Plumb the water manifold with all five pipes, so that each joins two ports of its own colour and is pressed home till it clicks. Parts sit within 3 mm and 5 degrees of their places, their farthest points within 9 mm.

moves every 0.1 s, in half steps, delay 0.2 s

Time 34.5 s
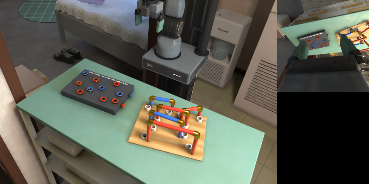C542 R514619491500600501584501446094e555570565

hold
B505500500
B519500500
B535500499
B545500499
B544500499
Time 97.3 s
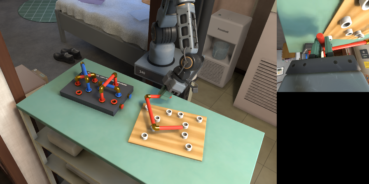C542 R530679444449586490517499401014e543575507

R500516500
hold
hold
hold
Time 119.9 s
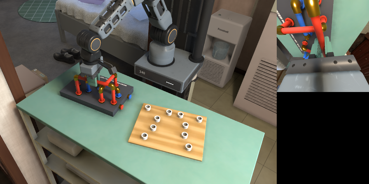C542 R456661445499600500467499406014e510581504

hold
hold
R499494502
R499480502
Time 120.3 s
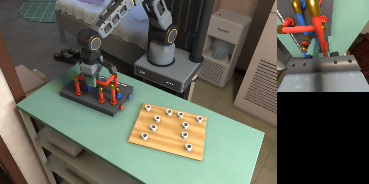C542 R456660445499600499468499405030e510581504

R500460500500500500540
R500438500500500500540
R500426500500500500540
R500426500500500500540
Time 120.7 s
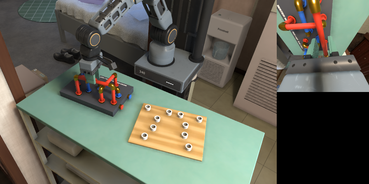C542 R456655445499600500468499405030e511580505

R500442500501500498540
R500462500501500498540
R500480500500500500538
R500492500
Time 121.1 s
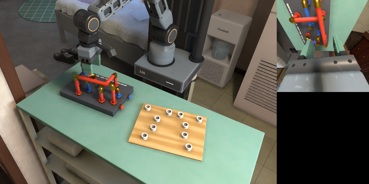C542 R456640445500600500468500405065e513579507

hold
hold
R500500500
hold
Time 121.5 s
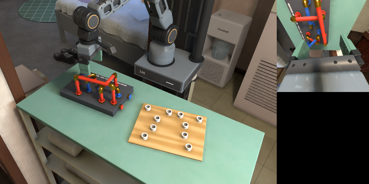C542 R456639445499600500468499405094e513578508

hold
hold
hold
hold
R498502499
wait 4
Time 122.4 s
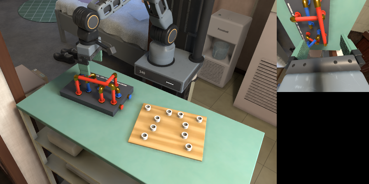C542 R456640445499600500468499405094e513579507

hold
hold
hold
hold
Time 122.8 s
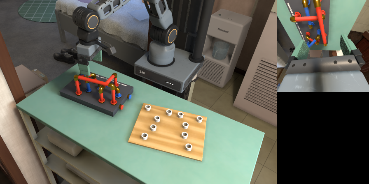C542 R456640445499600500468499405094e513579507

hold
hold
hold
hold
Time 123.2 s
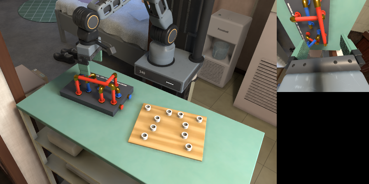C542 R456640445499600500468499405094e513579507

done
